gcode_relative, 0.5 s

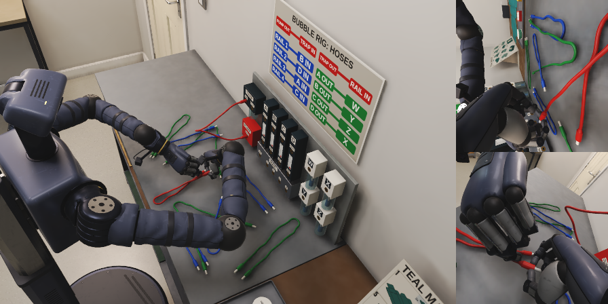R 524 -90 53, -15 4 -99, 28 96 -1, 1, tips 18 35 106, 18 57 108, 7 45 62, -10 43 56, -22 42 51. L 485 -69 94, 75 -21 -63, 28 96 0, 11, tips 15 -29 124, 15 -65 125, 6 -44 75, -10 -40 67, -22 -39 60. Base. Camera -78 -871 1157, 47 53 -71, 75 -66 0

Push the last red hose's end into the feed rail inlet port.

T1 G91 G1 X0.0 Y0.0 Z0.0 A0.0 B0.0 C0.0 S0.0
T2 G91 G1 X16.3 Y-14.9 Z-27.2 A-1.6 B-4.9 C0.6 S11.3
